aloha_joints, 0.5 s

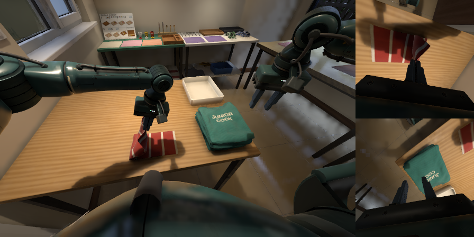R joints 129 75 -115 121 -79 93 -115, 375 -331 1051, 9 -1 -100, 35 94 2, 36. L joints 97 9 -104 88 93 -97 76, 444 50 939, 0 35 -94, 1 94 35, 2. Torso joints 388. Base. Head -10 46. Camera 109 -14 1317, 68 -12 -72, -17 -99 0
[1.698, 0.159, -1.819, 1.532, 1.625, -1.697, 1.334, 0.02, 2.260, 1.310, -2.006, 2.106, -1.372, 1.629, -2.015, 0.33, 0.388, 0.000, 0.000, 0.000, -0.173, 0.804]

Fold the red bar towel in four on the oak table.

[1.606, -0.114, -1.904, 1.250, 1.604, -1.706, 1.329, 0.02, 2.261, 1.310, -2.005, 2.105, -1.370, 1.630, -2.017, 0.33, 0.388, 0.000, 0.000, 0.000, -0.174, 0.805]
